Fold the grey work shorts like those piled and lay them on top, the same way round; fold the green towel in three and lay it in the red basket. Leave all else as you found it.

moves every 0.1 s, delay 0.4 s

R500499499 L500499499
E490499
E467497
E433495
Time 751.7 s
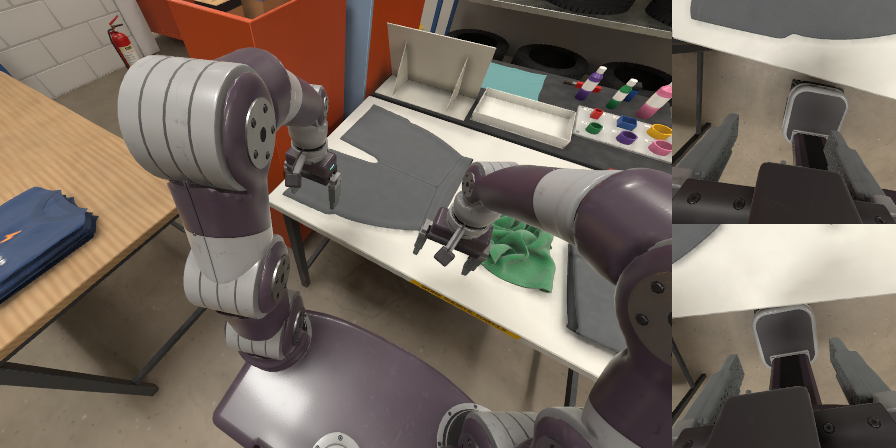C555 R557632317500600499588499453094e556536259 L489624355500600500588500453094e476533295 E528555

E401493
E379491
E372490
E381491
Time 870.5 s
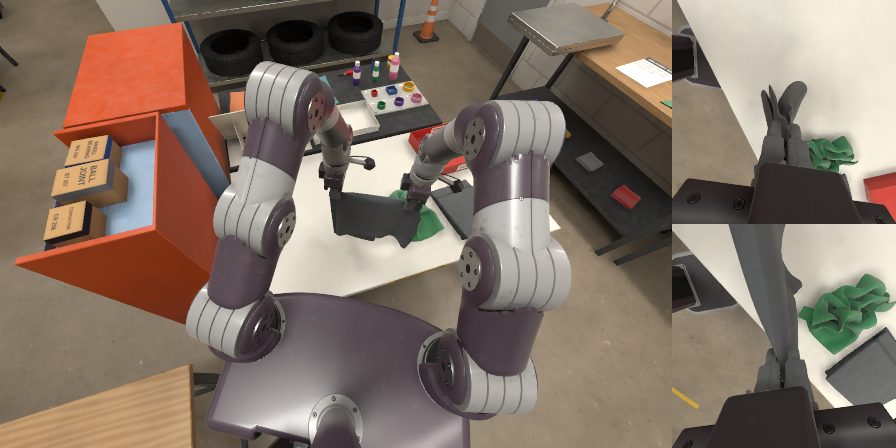C560 R556671361497600501520500598009e555561314 L501671372500600500520500598007e484559329 E512560

B503487505
B505482507
B506476509
B506470511
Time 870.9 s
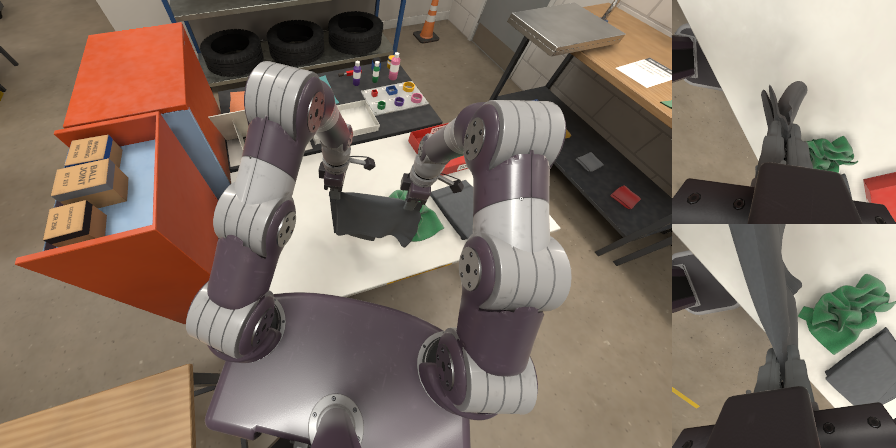C560 R556671361497600501520500598009e556561314 L501671372500600500520500598007e485559329 E512560

B507465513
B509461516
B511456518
B512451519
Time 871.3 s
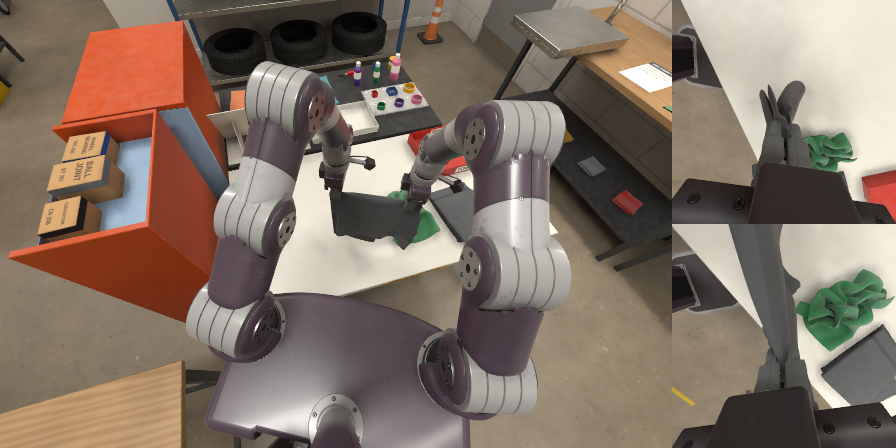C560 R556671361497600501520500598009e556561314 L502671372500600500520500598007e485559329 E512560

B512446520
B513443522
B514440524
B515437525
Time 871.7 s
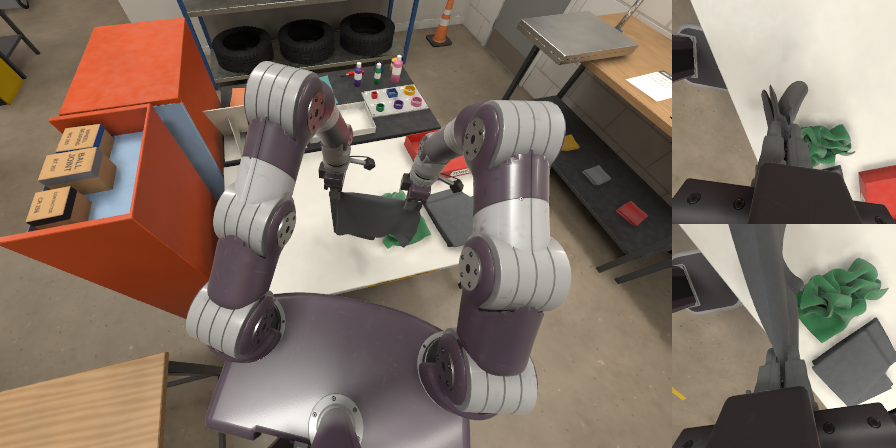C560 R556670362497600501520500598009e556561314 L502671372500600500520500598007e485559330 E512560

B516434525
B517432526
B517430527
B517429528
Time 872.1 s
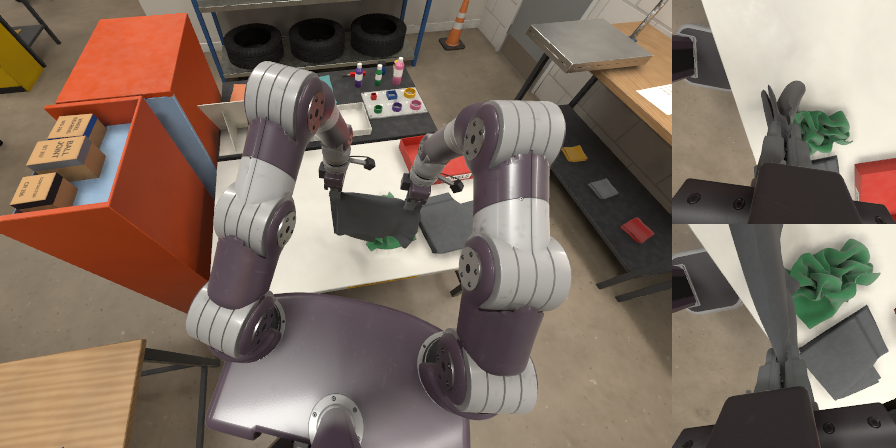C560 R556671362497600501520500598009e555561314 L501671372500600500520500598007e484559330 E512560

B518428528
B518427529
B517427529
B517427528
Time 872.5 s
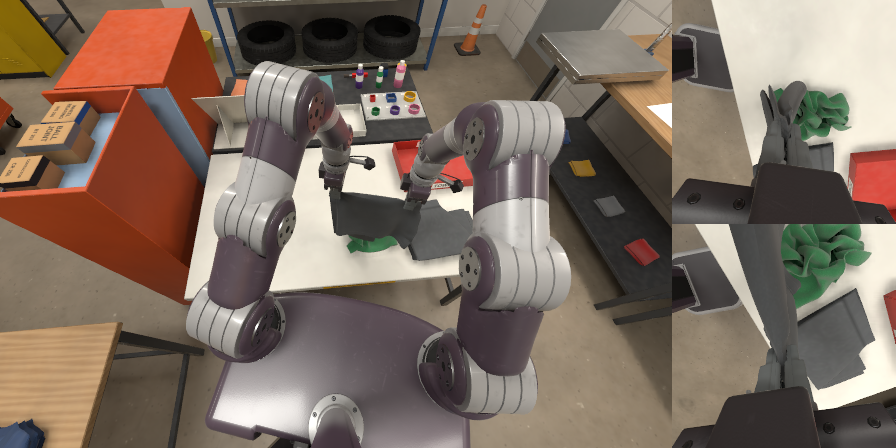C560 R556671361497600501520500598008e555561314 L501671372500600500520500598007e484559329 E512560

B517429527
B517430527
B517432527
R499499499 B516434526
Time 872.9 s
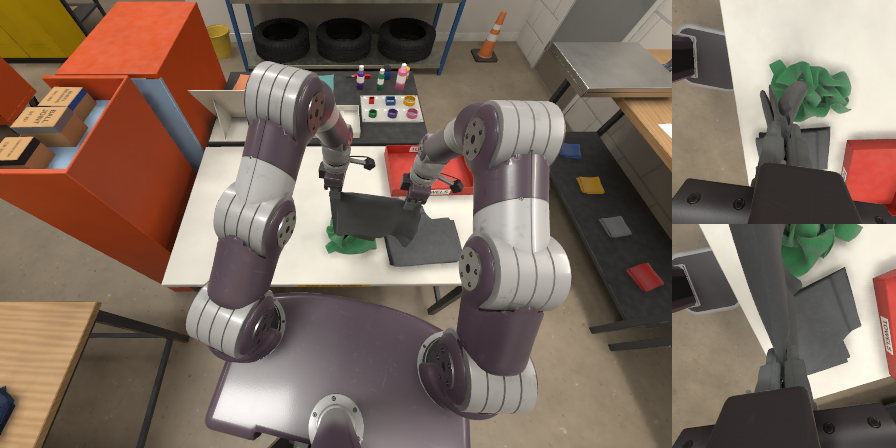C560 R555671362497600501520500598008e555561314 L501671372500600500520500598007e484559329 E512560

B515436525
B514440523
B514444522
B513447521
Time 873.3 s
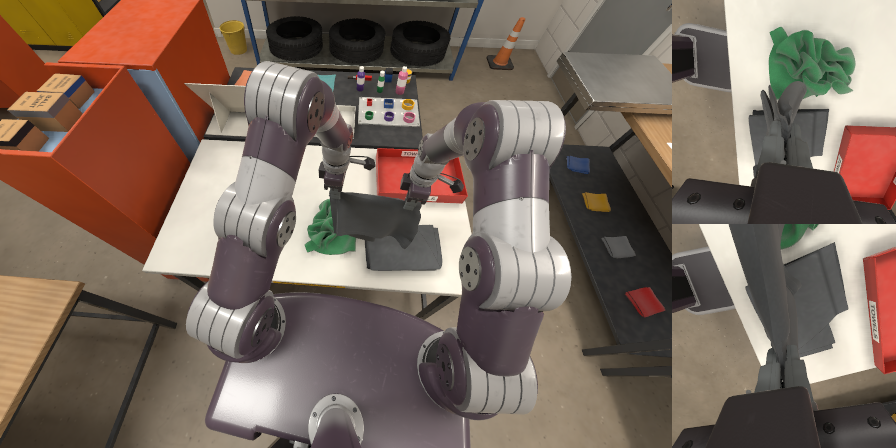C560 R555671362497600501520500598008e555561314 L501671372500600500520500598007e484559329 E512560

B511451519
B510455517
B509460516
B508465514
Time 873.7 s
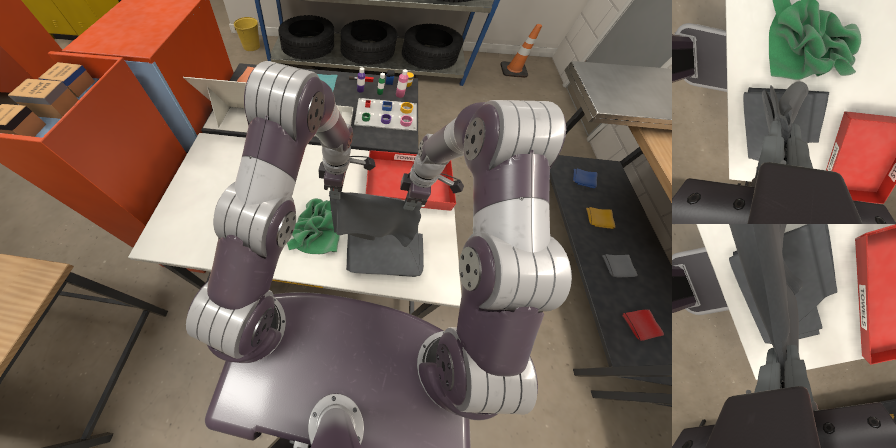C560 R555671361497600501520500598008e554561314 L501671372500600500520500598007e483559330 E512560

B507471512
B506476509
B504481507
B503487505
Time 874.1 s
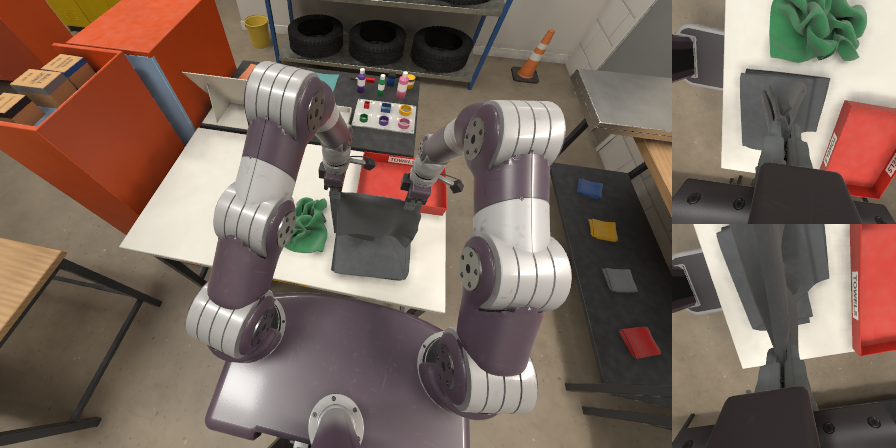C560 R555671361497600501520500598008e554561314 L501671372499600500520500598007e483559329 E512560

B501493503
hold
hold
hold
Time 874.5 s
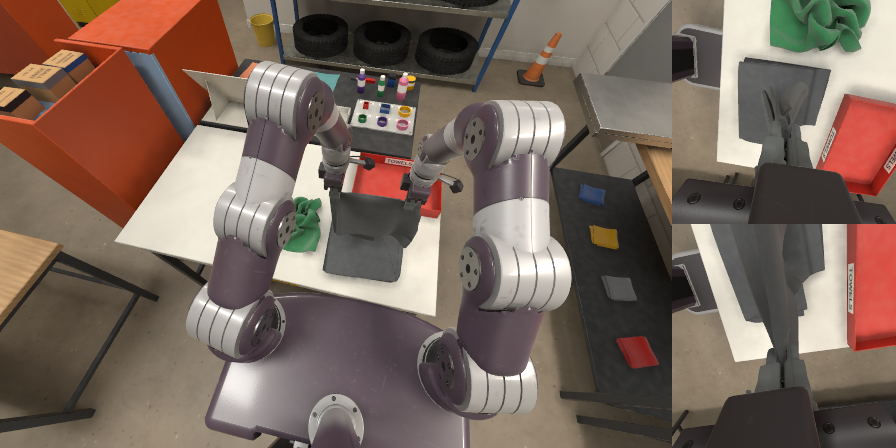C560 R555671361497600501520500598008e554561314 L501671371499600500520500598007e483559329 E512560

hold
hold
hold
hold
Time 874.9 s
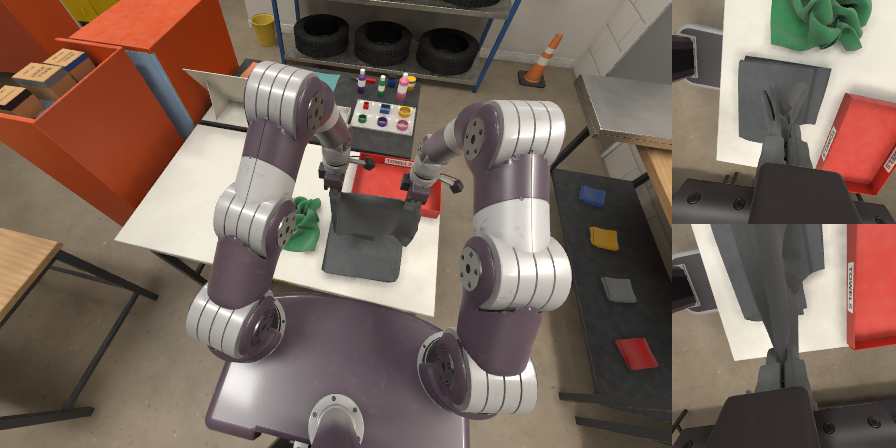C560 R556671361497600501520500598008e555561314 L501671372500600500520500598007e484559329 E512560

hold
hold
hold
hold
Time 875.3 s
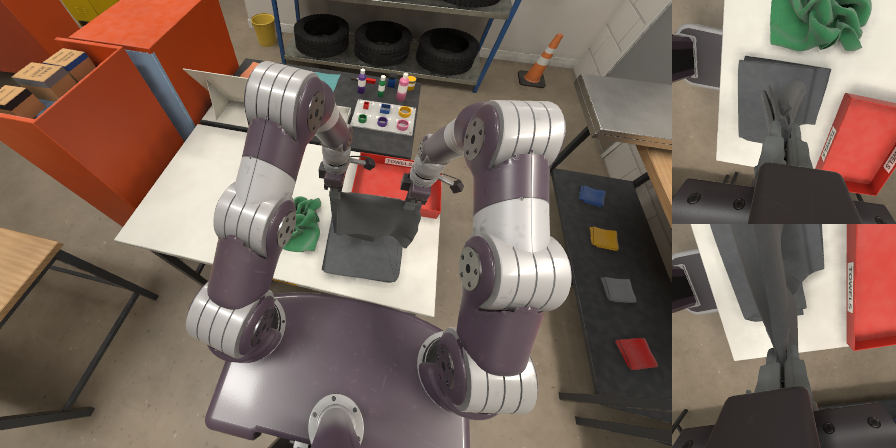C560 R555671361497600501520500598008e555561314 L501671372500600500520500598007e484559329 E512560

L500499499 E499501
E488503
E468508
E453512
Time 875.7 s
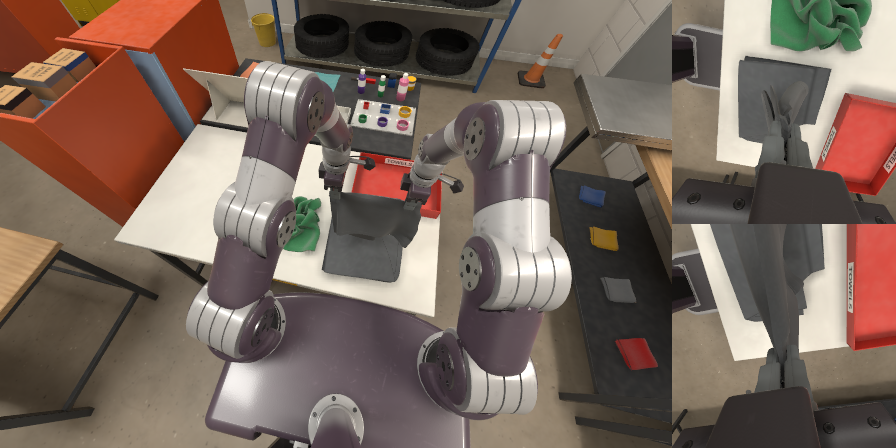C560 R556671361497600501520500598008e555561314 L501671372500600500520500598007e484559329 E512560

E455511
hold
hold
hold
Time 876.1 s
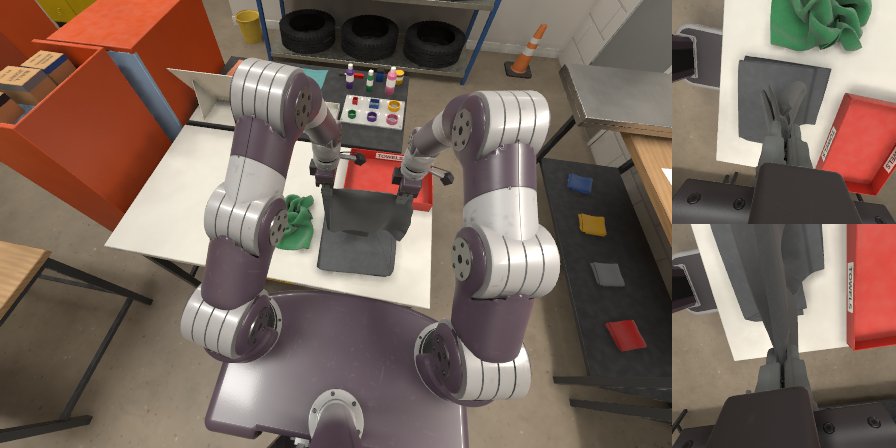C562 R543670367497600500510500600008e547560319 L487670371500600500510500600007e474559328 E506562

hold
hold
hold
hold
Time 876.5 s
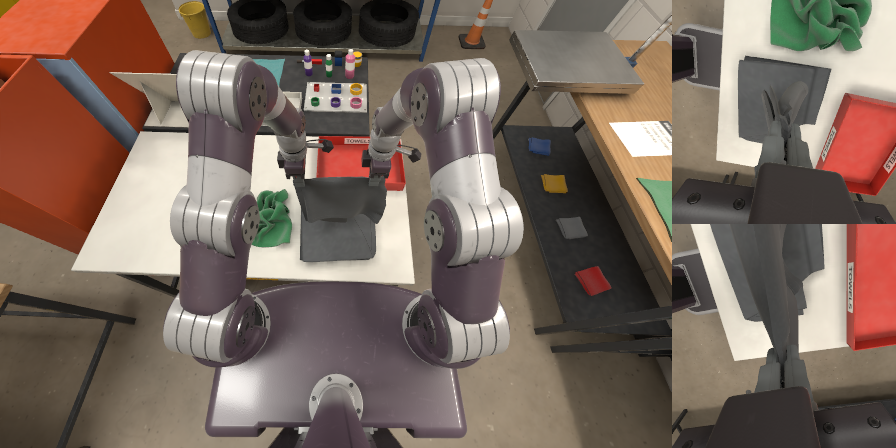C563 R529670371497600500500500600008e538560324 L474670370500600500500500600007e465558325 E500563

hold
hold
hold
R499499504502500500500 L499499503502499500500
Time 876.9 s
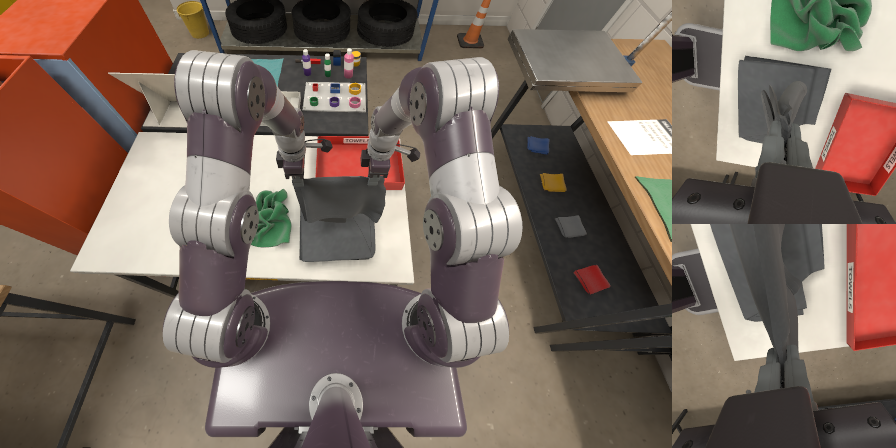C563 R529670371497600500500500600008e538560324 L473670370500600500500500600007e465558325 E500563

R498499509503499500500 L498499507503499500500
R497500512504499500500 L497500511504499500500
R497501514505499500500 L496501513505499500500
R497501516506499500500 L496502515506499500500
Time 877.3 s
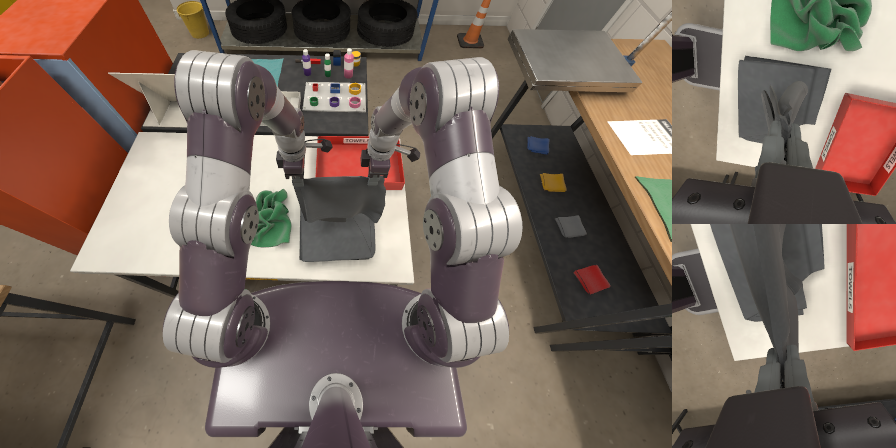C563 R529670371497600501500499600008e538560324 L473670370500600501499499600007e465558325 E500563

R497502518506498500500 L497502516506499500500
R497503519506498500500 L497502518507498500500
R497503521507499500500 L497503520508498501500
R497504521507499500500 L497505520507499501500
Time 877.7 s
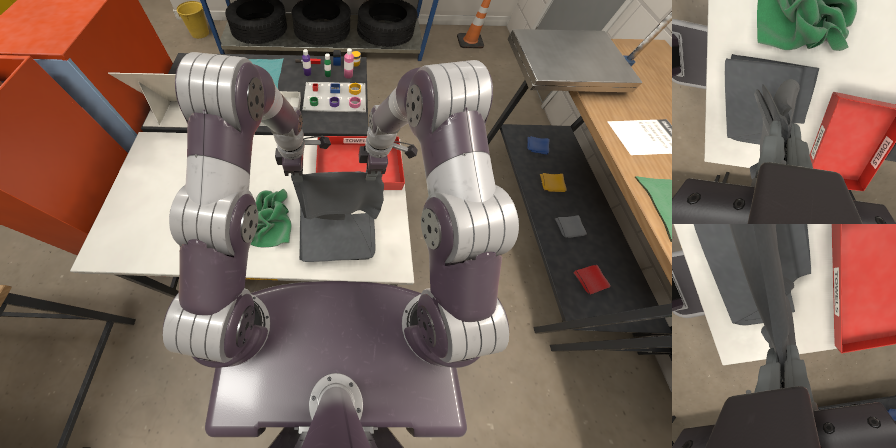C563 R528671378497600508498492600008e537562326 L472671376500600507498493600007e464560326 E500563

R498505522508499500500 L497505521507499500500
R498505523508499500500 L498505522508499500500
R499506523508499500500 L498506522508499500500
R499507522508500501500 L499507522508500500500
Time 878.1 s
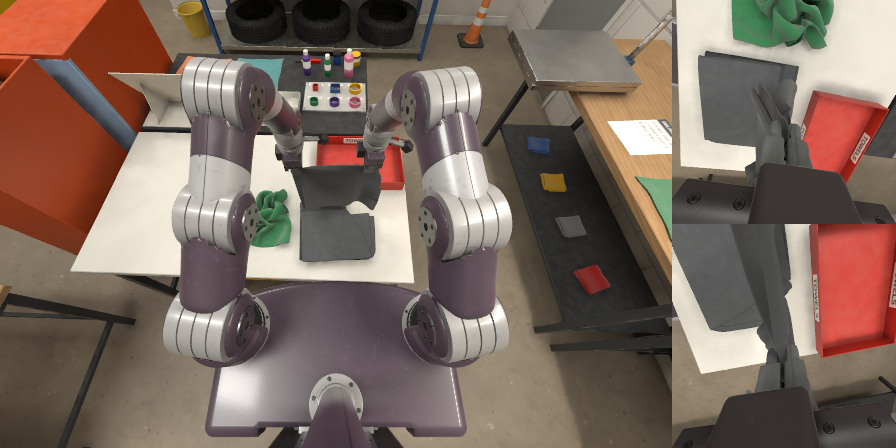C563 R526673387497599516496484599008e536567329 L471673385499599517497483599007e464563329 E500563

R499509522507500501500 L499508521507500501500
R499510521507500500500 L499510521507500501500
R500510520507500500500 L499510520507500501500
R500509519507500500500 L499509519507500500500
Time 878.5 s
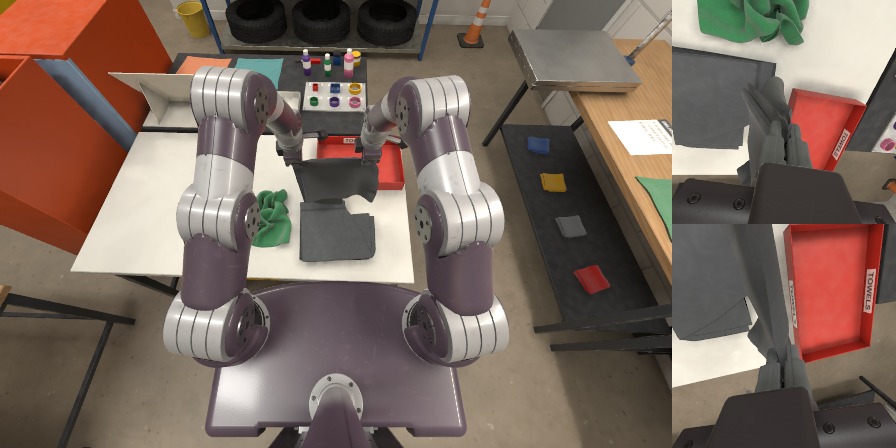C563 R526676397496596527496473596008e536572332 L470676395499596527495473596007e464568332 E500563

R500508517506500500500 L499509517506500500500
R499507514505500500500 L499508515505500500500
R500506512505500500500 L499506512504500500500
R500503506 L499503507503500500500
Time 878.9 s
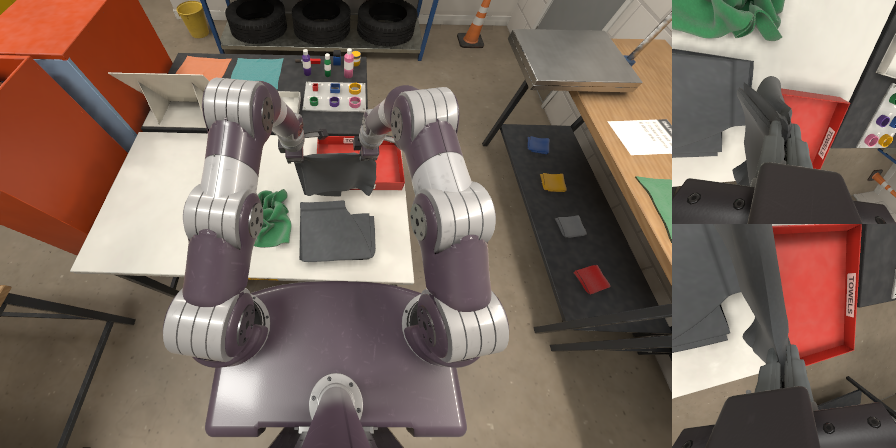C563 R525681406496594535496465594008e536580335 L470681404499593535496465593007e464575335 E500563

R500500501 L499500501
hold
hold
hold
